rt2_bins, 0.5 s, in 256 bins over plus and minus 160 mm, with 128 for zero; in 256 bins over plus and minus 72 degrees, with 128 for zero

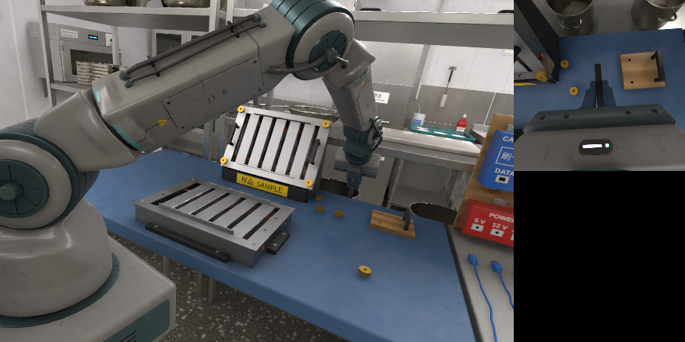R 762 -191 940, 56 10 -82, 19 -98 1, 11. Base. Camera -63 -400 1221, 79 53 -32, 58 -81 11

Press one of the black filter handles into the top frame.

0 69 203 126 128 128 127 255 128 128 128
